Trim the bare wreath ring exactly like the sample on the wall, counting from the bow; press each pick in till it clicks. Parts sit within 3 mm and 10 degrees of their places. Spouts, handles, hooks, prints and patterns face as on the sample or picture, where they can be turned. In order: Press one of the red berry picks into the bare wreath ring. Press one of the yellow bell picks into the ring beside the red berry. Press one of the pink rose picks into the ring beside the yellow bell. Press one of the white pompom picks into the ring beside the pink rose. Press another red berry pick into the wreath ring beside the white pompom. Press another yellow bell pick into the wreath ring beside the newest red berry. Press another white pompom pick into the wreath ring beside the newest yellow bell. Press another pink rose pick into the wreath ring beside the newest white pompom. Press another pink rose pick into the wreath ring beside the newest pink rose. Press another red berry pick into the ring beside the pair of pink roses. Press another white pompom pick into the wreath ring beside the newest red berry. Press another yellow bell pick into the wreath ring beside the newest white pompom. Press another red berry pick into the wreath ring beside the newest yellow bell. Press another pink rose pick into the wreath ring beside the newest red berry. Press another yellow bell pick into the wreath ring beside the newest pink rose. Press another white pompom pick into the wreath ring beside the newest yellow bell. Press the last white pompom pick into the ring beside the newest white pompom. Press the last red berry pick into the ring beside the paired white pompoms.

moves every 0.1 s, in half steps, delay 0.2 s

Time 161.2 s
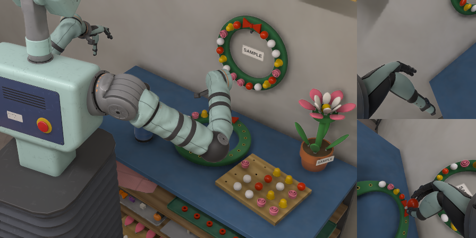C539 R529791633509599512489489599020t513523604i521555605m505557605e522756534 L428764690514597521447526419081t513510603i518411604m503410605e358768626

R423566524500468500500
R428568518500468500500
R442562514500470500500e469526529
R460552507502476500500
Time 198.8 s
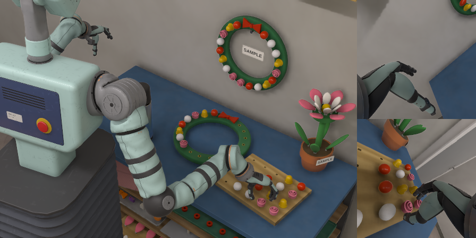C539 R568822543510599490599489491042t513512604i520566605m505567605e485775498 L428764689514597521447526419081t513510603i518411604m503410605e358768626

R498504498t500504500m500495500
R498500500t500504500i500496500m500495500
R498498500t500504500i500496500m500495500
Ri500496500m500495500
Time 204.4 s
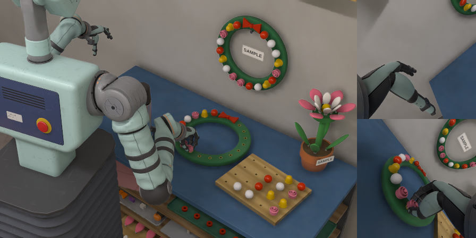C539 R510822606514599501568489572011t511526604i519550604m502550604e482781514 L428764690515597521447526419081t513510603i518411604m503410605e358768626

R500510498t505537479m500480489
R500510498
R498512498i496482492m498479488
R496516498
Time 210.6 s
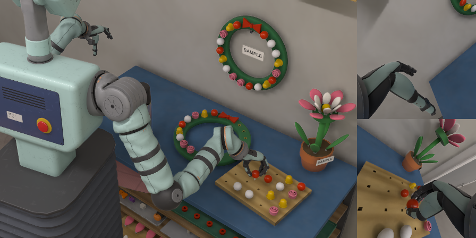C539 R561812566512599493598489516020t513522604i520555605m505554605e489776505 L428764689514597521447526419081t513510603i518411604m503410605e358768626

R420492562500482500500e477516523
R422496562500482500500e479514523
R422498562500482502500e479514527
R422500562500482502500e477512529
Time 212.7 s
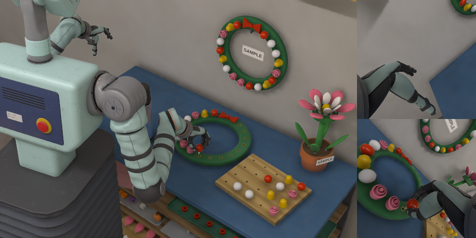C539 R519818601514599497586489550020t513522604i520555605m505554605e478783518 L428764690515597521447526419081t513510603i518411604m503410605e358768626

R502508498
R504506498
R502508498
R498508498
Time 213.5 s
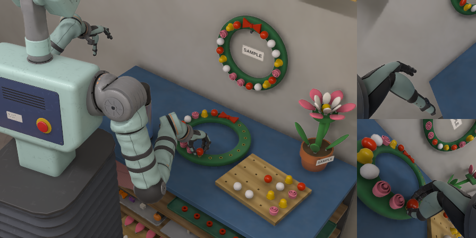C539 R519822601514599497586489550020t512522604i520555605m505554605e478783517 L428764690515597521447526419081t513510603i518411604m503410605e358768626

R498504500t504539480i497478491m499481491
R500508498
R500508498t506540479i496478491m499479490
R500508500
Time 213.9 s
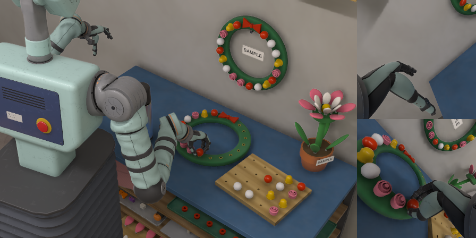C539 R519824601514599497586489550018t511523604i521553605m502553605e478783517 L428764689515597521447526419081t513510603i518411604m503410605e358768626

R500512498
R500514498
R500518498
R500522498
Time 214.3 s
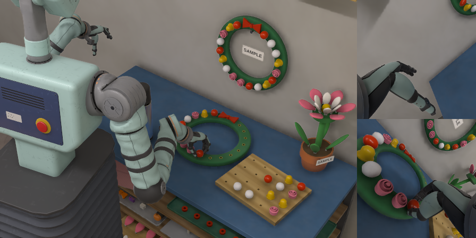C539 R519824601515599498586488550020t511522604i514554605m505553605e478782518 L427764689515597522447526419081t513510603i518411604m503410605e358768626

R500498500
hold
R502502498500500500500
hold
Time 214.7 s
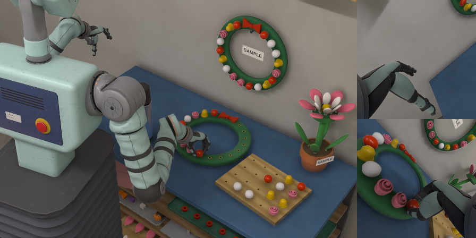C539 R519824602514599497586489550020t512521604i515554605m505553605e478783518 L427764690515597521447526419081t513510603i518411604m503410605e358768627

hold
hold
R498500496t503527490i502485495m499487494
R498498496t500505499i501498499m500498499
Rt500499500i499501500m500501500
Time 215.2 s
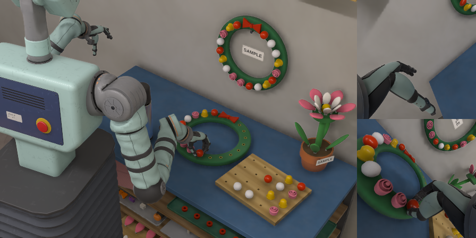C539 R519824602515599498586488550020t512521604i515554605m505553605e478783517 L427764690515597521447526419081t513510603i518411604m503410605e358768626

R500494498t500499500i499501500m501501500
R500482498t500498500i499501500m500502500
R500470496i499502500m500502500
R508458486500506500500t500494500i499507500m500508500
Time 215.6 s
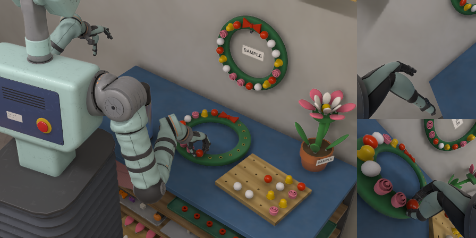C539 R519823601515599497586489550024t512519605i516556605m505555605e478783517 L428764690515597521447526419081t513510603i518411604m503410605e358768626

R519454473500512500500t500490500i501513500m500512500
R535462453500516500500t500490500i501513500m500513500e500496482
R548474435500518500500i503508500e507492468
R554486426500518500500e507490462
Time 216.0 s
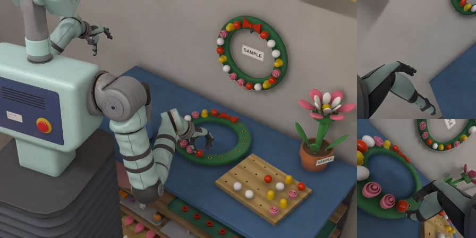C539 R522815597514599497589489545040t512512605i516565606m505564605e476782515 L427764690515597521447526419081t513510603i518411604m503410605e358768626

R554494424500518500500i503501500e507490462
R554496426500518500500e509488462
R556500426500518500500e509486464
R556504426500518498500m500501500e509486466
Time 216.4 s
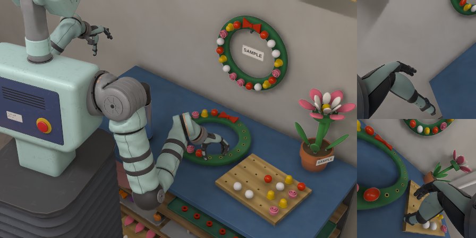C539 R534813581513599495594489532050t512507605i519571606m505570605e478780506 L428764689515597521447526419081t513510603i518411604m503410605e358768626

R552508429500518498500e509486470
R542514441498516500500e507490480
R531518457498514500500e504494490
R517516476500510498500
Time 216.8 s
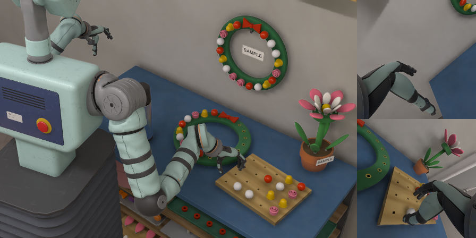C539 R547815566512599493598489519051t512507605i520571606m505571605e480777500 L428764689515597521447526419081t513510603i518411604m503410605e358768626

R506512490500506498500
R500506496
hold
hold
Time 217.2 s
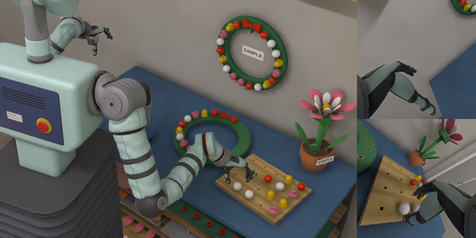C539 R550819561512599492599489513051t512507605i520571606m505571605e480777499 L428764690514597521447526419081t513510603i518411604m503410605e358768626

R498510500t500503500i500498500m500497500
R498522500t500505500i500496500m500495500
R498524500i500496500
R498520498t500504500i500496500m500495500
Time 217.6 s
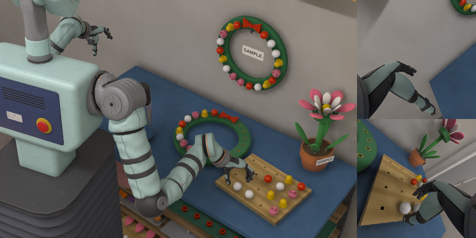C539 R550821561512599492599489513049t512508605i520570606m505570605e480777499 L428764689515597521447526419081t513510603i518411604m503410605e358768626

R498512498t500504500i500495500m500495500
R498506498t500504500i500495500m500495500
R498500500t500504500i500494500m500495500
R498498500t500504500i500494500m500495500
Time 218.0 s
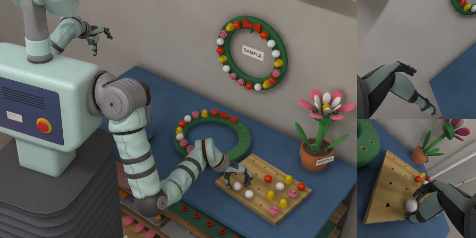C539 R550825561512599492599489513038t512513605i520564606m505563605e479777500 L428764689514597521447526419081t513510603i518411604m503410605e358768626

Rt500504500i500494500m500495500
Rt500505500i500494500m500495500
Rt500505500i500494500m500495500
Rt500505500i500494500m500495500
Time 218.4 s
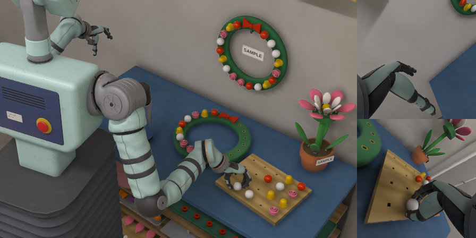C539 R550825561512599492599489513027t513518605i520557606m505558605e479777500 L428764689515597521447526419081t513510603i518411604m503410605e358768626

R498494498t500504499i500497499m500498499
R498490498t501512497i499493498m500495498
R498478500t502521494i498490496m500492496
R498464502t502523493i498489496m500490496
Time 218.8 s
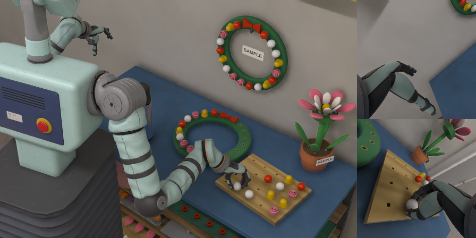C539 R550825561512599492599489513022t513520605i520554606m505555605e479777500 L428764690514597521447526419081t513510603i518411604m503410605e358768626

R492448508500496500500t502522493i498487496m500489496e506498498
R485438522500490500500m500489496e510498502
R469448549500486500500
R456462575500484500500
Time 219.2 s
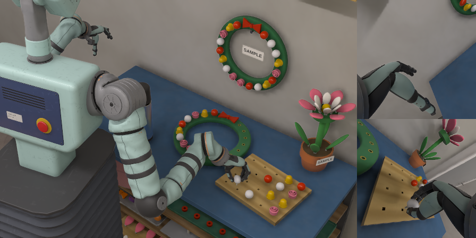C539 R548815564512599493598489517017t513523604i520553605m505553605e480777500 L428764689514597521447526419081t513510603i518411604m503410605e358768626

R448478587500482500500
R446490590500482500500e499516554
R446502590500484500500e501514554
R450510585500484500500
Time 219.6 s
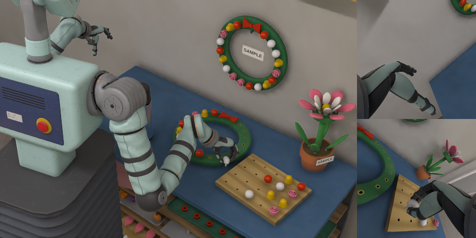C539 R538810582513599494595489529016t513524604i520552605m506552605e479781510 L428764690514597521447526419081t513510603i518411604m503410605e358768626

R460518569502484500500
R471526547502486500500
R485524522
R494518506500496502500
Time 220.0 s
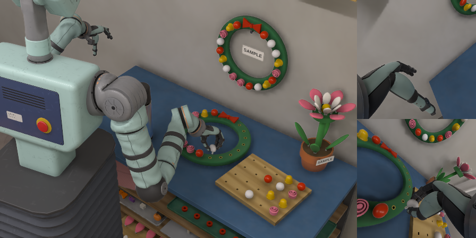C539 R529814597514599495591489540015t513524604i519552605m506552605e479782519 L428764690515597521447526419081t513510603i518411604m503410605e358768626

hold
R500500496
hold
hold
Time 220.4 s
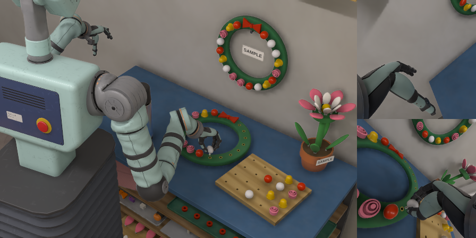C539 R529817598514599496590489541015t513524604i519552605m506552605e480782519 L428764689515597521447526419081t513510603i518411604m503410605e358768626

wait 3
R498502502
R496508504
R498508502
R500508498
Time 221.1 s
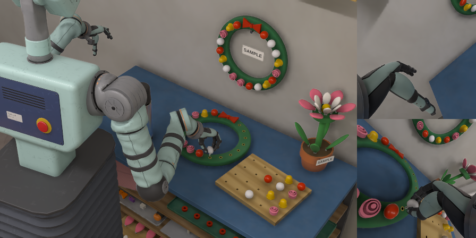C539 R528818599514599496590489541015t513524604i519552605m506552605e480782519 L428764690515597521447526419081t513510603i518411604m503410605e358768626

R500508498
R502508498
R502508498
R498508498
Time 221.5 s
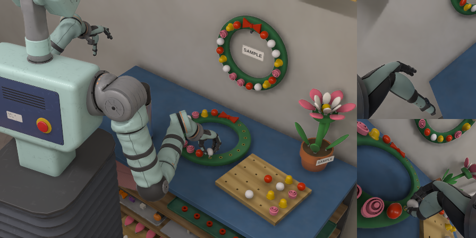C539 R529821599514599496590489541015t513524604i519552605m506552605e480782519 L428764690515597521447526419081t513510603i518411604m503410605e358768626

hold
hold
hold
R498500500t504530487i498484494m499486493
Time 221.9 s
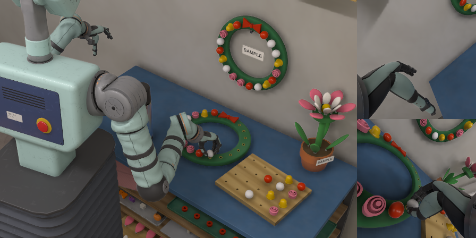C539 R529822599514599496590489541015t513524604i519552605m506552605e480782519 L428764690515597521447526419081t513510603i518411604m503410605e358768626

R498504500t505537480i497480491m498482490
R498508498
R498510498t505536481i497479491m497481490
R498512498m495480490
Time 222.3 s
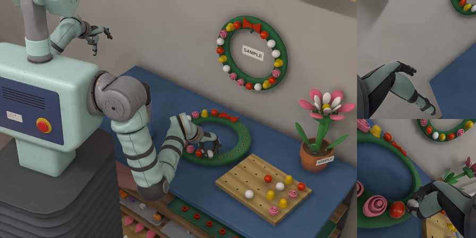C539 R529823599514599496590489541013t512526603i519551605m509552604e480782519 L428764689515597521447526419081t513510603i518411604m503410605e358768626

R500510500t507537479i498477490m496479489e508498498
R500512498
R500516498500500500500i500477489m499482491
R500520498
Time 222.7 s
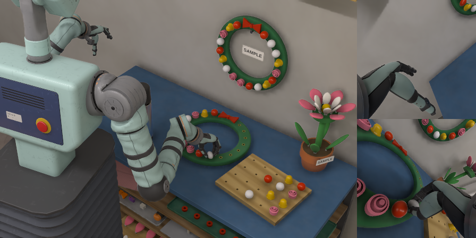C539 R529825599514599496590489541012t512526604i519550605m504550604e481782519 L427764689515597521447526419081t513510603i518411604m503410605e358768626

R500498500t506538478i496479490m499482490
hold
hold
hold
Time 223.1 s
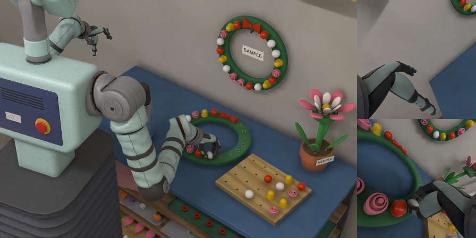C539 R529824599514599496590489541012t513526604i522550605m506550604e481782519 L427764690515597521447526419081t513510603i518411604m503410605e358768626

hold
hold
R498500498t503529487i496485494m498487494
R498498498t501509498i499496499m499496499
R500496498t500499500i500501500m501500500
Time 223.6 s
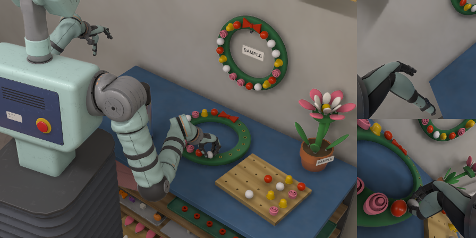C539 R529824599514599496590489541012t513526604i522550605m505551604e481782519 L427764690515597521447526419081t513510603i518411604m503410605e358768626

R500494496t500499500i500501500m501501500
R500482496t500499499i500501499m501501499
R502468496t500499499i500501499m500501499
R512454486498504498500t499497499i500506499m500506499
R525450473494508498500t499491500i499512500m500512501
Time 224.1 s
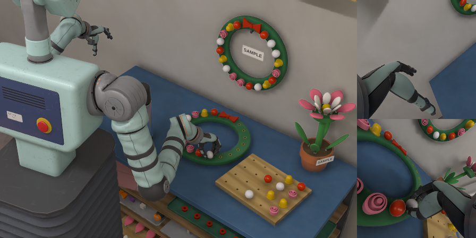C539 R529822599514599496590489541019t514521604i522553605m506553605e480782519 L428764690514597521447526419081t513510603i518411604m503410605e358768626

R547462453492510498500t499488501i499514501m500514501e516494490
R562476438492512498500t500491501i498510501e525488475
R570486430492512496500i499505500m499506500e527486471
R572492430492512496500e529486471
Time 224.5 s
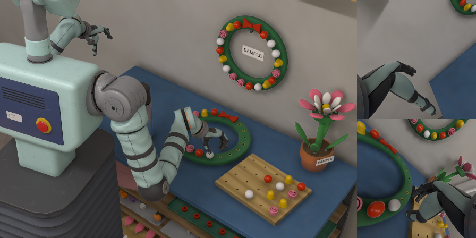C539 R537814591514599491593490536040t513513604i521565606m506565605e483781516 L427764690515597521447526419081t513510603i518411604m503410605e358768626

R572496428492512496500e529484473
R570496430492512496500i499501500e529482473
R570498430490512496500
R570500430490512496500
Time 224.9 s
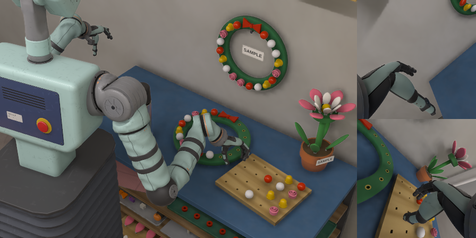C539 R553813575515597484595490528046t513510605i521568605m505569605e489777509 L428764689515597521447526419081t513510603i518411604m503410605e358768626

R570504430492510498500
R566508432492510498500
R554512444492510496500e528482487
R539516459494510496500
